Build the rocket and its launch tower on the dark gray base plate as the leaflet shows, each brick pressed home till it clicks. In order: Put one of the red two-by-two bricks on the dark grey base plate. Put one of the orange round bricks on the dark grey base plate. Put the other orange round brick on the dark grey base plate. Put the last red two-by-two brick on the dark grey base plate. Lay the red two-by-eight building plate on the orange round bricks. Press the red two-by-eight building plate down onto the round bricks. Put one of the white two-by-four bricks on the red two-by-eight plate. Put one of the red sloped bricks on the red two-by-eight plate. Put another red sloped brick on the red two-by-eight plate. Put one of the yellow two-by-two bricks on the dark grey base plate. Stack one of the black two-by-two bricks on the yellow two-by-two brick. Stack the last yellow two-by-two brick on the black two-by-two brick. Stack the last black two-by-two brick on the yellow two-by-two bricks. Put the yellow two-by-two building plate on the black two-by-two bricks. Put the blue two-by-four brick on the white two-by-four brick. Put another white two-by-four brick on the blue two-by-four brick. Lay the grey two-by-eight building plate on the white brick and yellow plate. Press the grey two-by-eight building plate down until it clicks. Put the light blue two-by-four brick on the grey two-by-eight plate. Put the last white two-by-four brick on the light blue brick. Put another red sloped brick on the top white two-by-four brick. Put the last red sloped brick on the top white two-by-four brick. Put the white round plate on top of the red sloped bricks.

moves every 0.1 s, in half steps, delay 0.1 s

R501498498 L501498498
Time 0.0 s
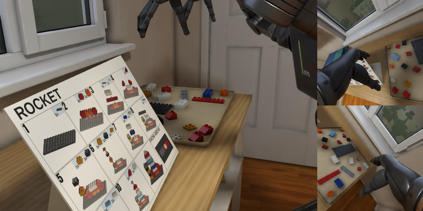C519 R540525583500600500400500495096t515488623i521606624m504606625r487607622l472604602e612530614 L502524470500600500600500505096t515512623i521394624m504394625r487393622l472396602e553502400

L507490489
L513478475
R504496499 L526478446
L537490416
R503496497 L545504394
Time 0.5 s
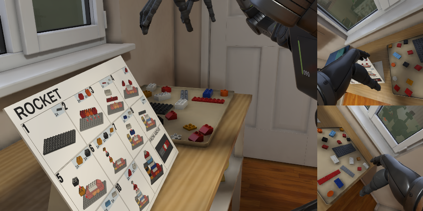C519 R540525583500600500400500495096t515488623i521606624m504606625r487607622l472604602e612530614 L505522464500600500600500505096t515512623i521394624m504394625r487393622l472396602e554502396

L549510387e546522396
L551510386
L551508386
L551508386
L549510387
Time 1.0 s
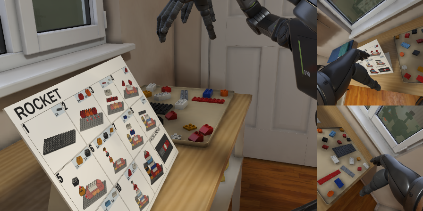C519 R540525583500600500400500495096t515488623i521606624m504606625r487607622l472604602e612530614 L516524438500600500600500505096t515512623i521394624m504394625r487393622l472396602e565507373

L551510386
L549510387e587534421
L549510387
L549508387
L551508386
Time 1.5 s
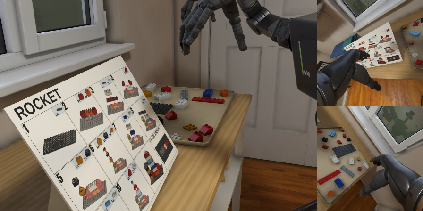C519 R540525583500600500400500495096t515488623i521606624m504606625r487607622l472604602e612531614 L527527411500600500600500505096t515512623i521394624m504394625r487393622l472396602e583516353

L550510389
L550510389
L549510387
L550510389
L547508394
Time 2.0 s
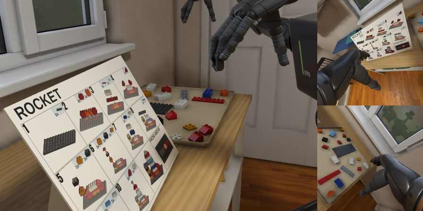C519 R540525583500600500400500495096t515488623i521606624m504606625r487607622l472604602e612531614 L538530384500600500600500505096t515512623i521394624m504394625r487393622l472396602e606527342

L540514411
L528520435
L518520461
hold
hold
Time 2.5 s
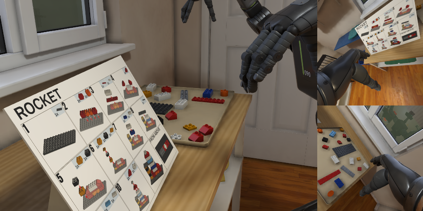C519 R540525583500600500400500495096t515488623i521606624m504606625r487607622l472604602e612531614 L546534368500600500600500505096t515512623i521394624m504394625r487393622l472396602e623534339

hold
hold
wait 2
L500496500
hold
hold
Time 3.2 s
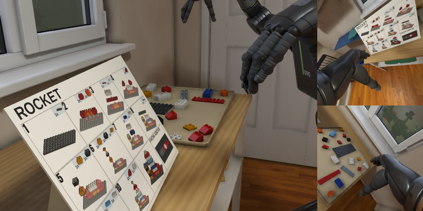C519 R540525583500600500400500495096t515488623i521606624m504606625r487607622l472604602e612530614 L546534368500600500600500505096t515512623i521394624m504394625r487393622l472396602e623534339

hold
B501501499
B504508496
B510520490
B517533483
B523544477
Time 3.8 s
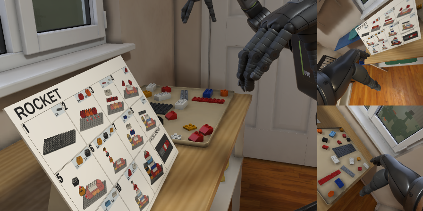C519 R541525582500600499400500496096t515488623i521606624m504606625r487607622l472604602e612530611 L543532367500600499600500504096t515512623i521394624m504394625r487393622l472396602e620534336

B527551474
B528555472
B528554473
B526549475
L503496503 B522542478
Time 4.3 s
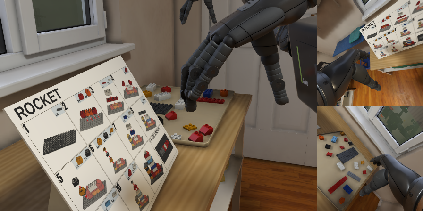C519 R537525563500600500400500505096t515488623i521606624m504606625r487607622l472604602e612531587 L520534348500600500600500494096t515512623i521394624m504394625r487393622l472396602e594534312

B516531483
B509518490
hold
hold
hold
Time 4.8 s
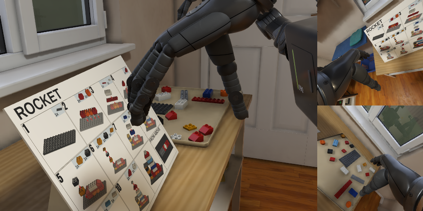C519 R534525554500600500401500511096t515488623i521606624m504606625r487607622l472604602e611531574 L507534340500600500599500489096t515512623i521394624m504394625r487393622l472396602e579534301

hold
hold
hold
hold
hold
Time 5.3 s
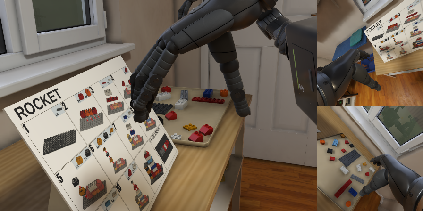C519 R535525554500600500401500510096t515488623i521606624m504606625r487607622l472604602e611530574 L507534341500600500599500489096t515512623i521394624m504394625r487393622l472396602e580534301

E501500
E516495
E544485
E580472
E609462
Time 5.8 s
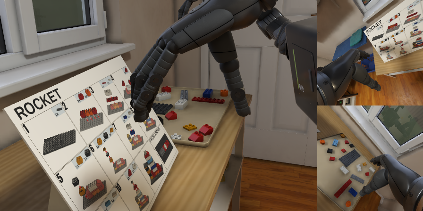C519 R535525555500600500401500510096t515488623i521606624m504606625r487607622l472604602e611530574 L507533341500600500599500489096t515512623i521394624m504394625r487393622l472396602e580534301

E625457
E621458
E600466
E565478
hold
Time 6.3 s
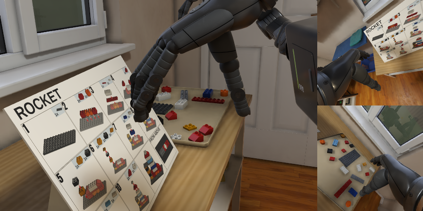C519 R535525555500600500401500510096t515488623i521606624m504606625r487607622l472604602e611530574 L507533341500600500599500489096t515512623i521394624m504394625r487393622l472396602e580534301

hold
hold
hold
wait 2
E499500
E485501
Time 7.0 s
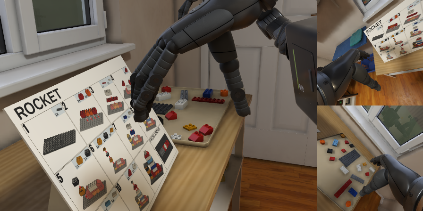C519 R535525555500600500401500510096t515488623i521606624m504606625r487607622l472604602e611530574 L507533341500600500599500489096t515512623i521394624m504394625r487393622l472396602e580534301

E459503
E424505
E391507
E367509
E357510
